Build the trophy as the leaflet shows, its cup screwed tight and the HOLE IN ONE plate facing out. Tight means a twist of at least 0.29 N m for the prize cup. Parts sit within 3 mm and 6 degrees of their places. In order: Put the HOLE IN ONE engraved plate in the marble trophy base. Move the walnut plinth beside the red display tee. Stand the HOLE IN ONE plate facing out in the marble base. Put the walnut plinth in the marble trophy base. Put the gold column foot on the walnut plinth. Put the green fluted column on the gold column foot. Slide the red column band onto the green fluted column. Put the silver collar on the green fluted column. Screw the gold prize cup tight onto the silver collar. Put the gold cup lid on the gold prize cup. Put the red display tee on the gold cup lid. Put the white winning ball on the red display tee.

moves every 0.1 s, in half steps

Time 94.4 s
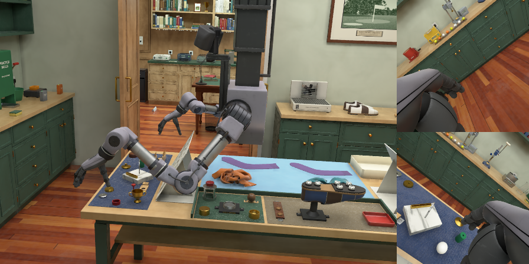C516 R464665814500600500400500509096t515488623i526605624m505606625r484606622l460602603e558639851 L400665625500600500600500491096t515512623i526395624m505394625r484394622l460398603e491662627

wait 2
Rr501490501l500498501
Rr504458494l505476507
Rr505437467l511447495
Rr504448447l512439467
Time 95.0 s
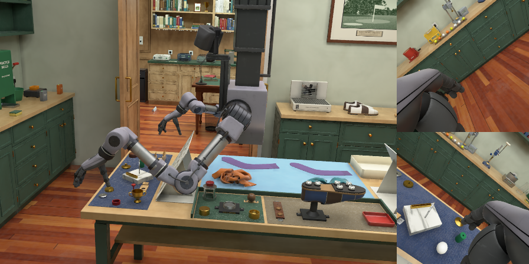C516 R464665814500600500400500509096t515488623i526605624m505606625r488564614l466576610e558639851 L400665625500600500600500491096t515512623i526395624m505394625r484394622l460398603e491662627

Rr501476456l507461453
Rr500496478l502489465
Rr500499493l499502485
Rr500500495l500501494
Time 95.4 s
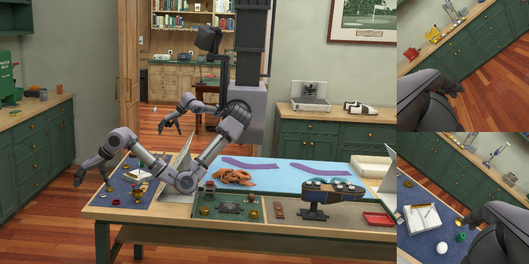C516 R464665814500600500400500509096t515488623i526605624m505606625r489539570l473538563e558639851 L400665625500600500600500491096t515512623i526395624m505394625r484394622l460398603e491662627

R490498511t500503501i500497501m500496500 L490490494503498501500
R473498528t500507501i499493501m500493500r500501498 L473472486503494501500
R452512549t500510501i499490501m500490500 L457452478505492502500
R436536566t500511501i499490500m500489500 L447438472508490503500
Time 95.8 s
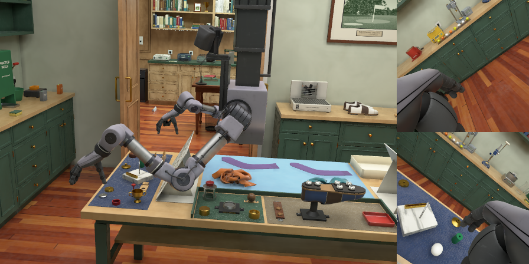C516 R459665820500600500400500509089t515495624i525598626m505600625r489540566l473538560e555645848 L395659623499600503600501494096t515512623i526395624m505394625r484394622l460398603e485657627

R434556575t500511500i499490500m500489500 L445430468511490504500
R439566582t500511500i499490500m500489500 L449426471511490504500
R454570590t500511500i499489500m500489500 L454422473512490503500
R469576599t500511500i499490500m500489500 L459418473512488503500
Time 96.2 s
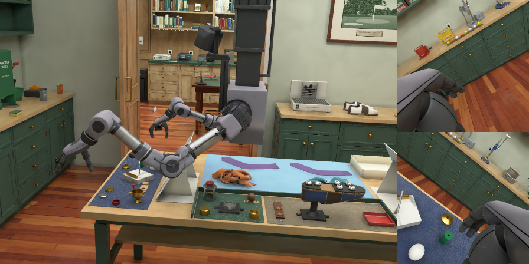C516 R446678836501600499400501509063t515508625i524585626m505586625r489540566l473538560e547657839 L384644617497599511600503501096t515512623i526395624m505394625r484394622l460398603e474643628

R492572601t500511500i499490500m500489500 L467426478511490504500
R512572605t500510500i499490500m500489500 L474438483510494502500
R526570603t500509500i499495500m500493500 L484460490507496501500
R532570600t500504500i499494500m500495500
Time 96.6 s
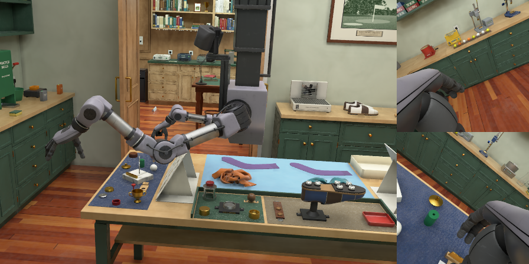C516 R447693858501600499400501509038t515520625i523573626m505573625r489540566l473538560e551652843 L378631613495598518600504507096t515512623i526395624m505394625r484394622l460398603e467629629

R529564581t500503500i500496500m500496500
R522558560t500501500i500498500m500499500
R510540531t500509498i500495499m500495499r500500499l500500498
R503518512t500502500i500499500m500499500r500500501l500500499
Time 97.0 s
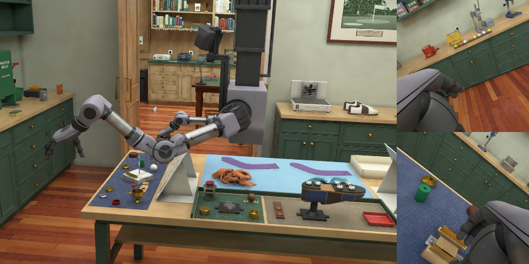C516 R451705870500600499400500509031t515524624i522570626m505569625r489540566l473538559e553652844 L378630613495598518600504507096t515512623i526395624m505394625r484394622l460398603e467629629

Rt500504499i500497499m500498499r500500499
Rt500498500i500501500m500501500r500500501l500500501
R500500500t500499500i500499500
R500510500t500502501i500497501m500497501
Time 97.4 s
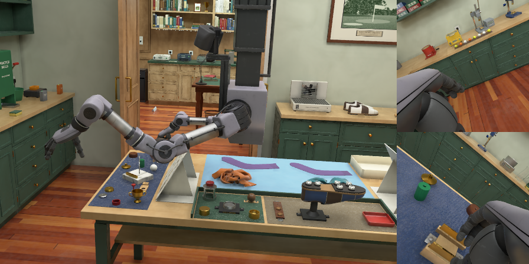C516 R452705871500600500400500509027t515526624i522568625m505568625r489540566l473538559e553652844 L378631613495598518600504507096t515512623i526395624m505394625r484394622l460398603e467629629

R500528500i500496500
R500538500t500504500i499494500m500496500
R499540498t500505500i499494500m500495500r500500499
R500528500t500505500i499495500m500495500
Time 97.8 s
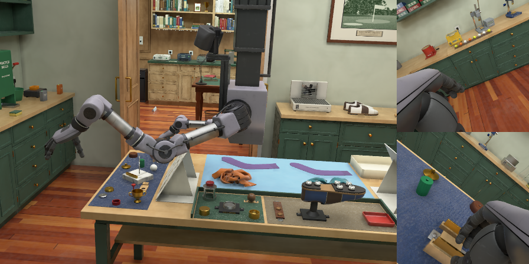C516 R451712871500600500400500509018t515530624i522562626m505564625r489540567l473538559e551656840 L378631613495598518600504507096t515512623i526395624m505394625r484394622l460398603e467630629

Ri499494500m500495500
Rt500505500i499494500m500495500
Rt500505500i499494500m500495500
Rt500505500i499494500m500495500
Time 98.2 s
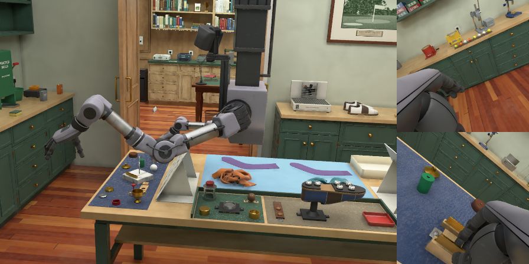C516 R452713871500600500400500509006t515536625i521555626m505557626r489540566l473538559e551657840 L378631613495598518600504507096t515512623i526395624m505394625r484394622l460398603e467630629

Rt500505500m500494500
Rt500505500i500497499m500495500
Rt500506498i500494498m500498499
Rt501514494i499491496m500495496r500500497l500500498
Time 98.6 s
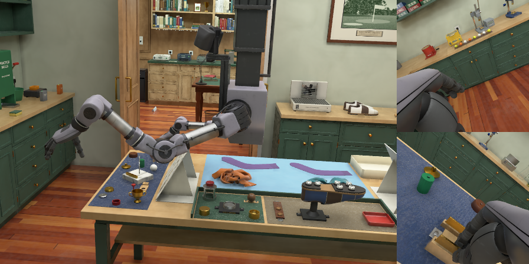C516 R451713871500600500400500509000t515538625i521553626m505553626r489540566l473538559e551657840 L378631613495598518600504507096t515512623i526395624m505394625r484394622l460398603e467629629

Rt502521490i499487494m500492494
Rt503521491r500500497l500500497
Ri499486495m500492496r500500497
Rl500500498
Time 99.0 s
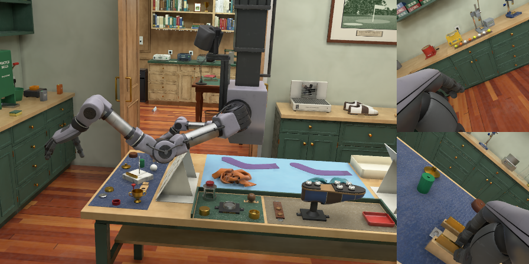C516 R452714871500600500400500509000t515540624i521552626m505552624r489540562l473538557e551657840 L378631613495598518600504507096t515512623i526395624m505394625r484394622l460398603e467629629

Rr500500497l500500498
R500496500r500501497l500500498
R500492500
R500482500r500501497l500501498
